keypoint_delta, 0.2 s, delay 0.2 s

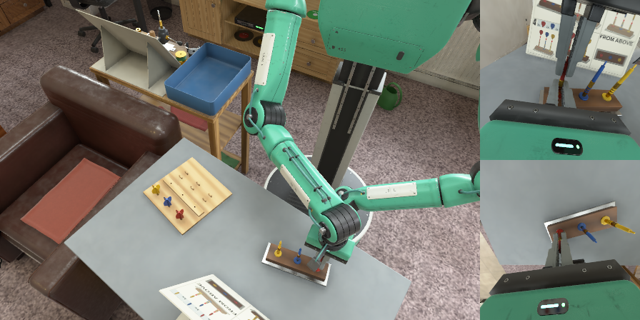R 225 906 340, 0 100 -2, -89 1 46, 5. L 226 952 340, -46 26 -85, -88 0 48, 8. Base. Camera 1012, 0 80 60, 100 0 0

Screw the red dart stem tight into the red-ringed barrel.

R499501500480501495518500512 L501500499508501495494501503 B500500500
